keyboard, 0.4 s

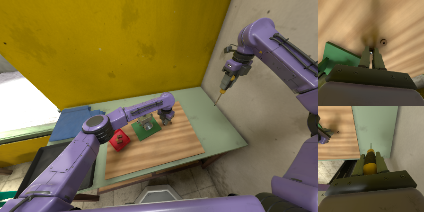R 327 313 422, 0 100 0, 93 0 37, 30. L 41 603 404, 0 100 0, 81 0 -58, 14. Base. Camera 640, 0 74 67, 100 0 0

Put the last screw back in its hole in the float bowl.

R> x30 L> f1
